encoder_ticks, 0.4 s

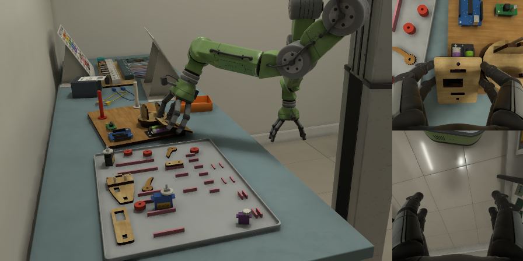R joints 92 -14 25 45 162 66 62, 70 -458 601, 0 0 -100, 99 13 0, 126, tips 18 -74 147, 18 74 147, -18 74 147, -18 -74 147. L joints -26 -13 45 65 130 94 -64, 539 72 868, 44 19 -88, 44 -90 3, 83, tips 19 50 146, 18 -49 146, -18 -47 147, -18 50 146. Torso joints 788. Base. Camera 355 1297 1314, 7 -93 -36, -100 -7 -3
3098,1893,2328,2560,3893,2797,2756,126,18,-74,147,18,74,147,-18,74,147,-18,-74,147,1750,1899,2558,2793,3530,3117,1315,83,19,50,146,18,-49,146,-18,-47,147,-18,50,146,788,0,0,2048

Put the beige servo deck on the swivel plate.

3098,1894,2328,2560,3893,2796,2756,126,18,-74,147,18,74,147,-18,74,147,-18,-74,147,1750,1881,2617,2817,3498,3198,1256,68,19,35,146,18,-26,145,-18,-27,145,-18,26,145,789,0,0,2048
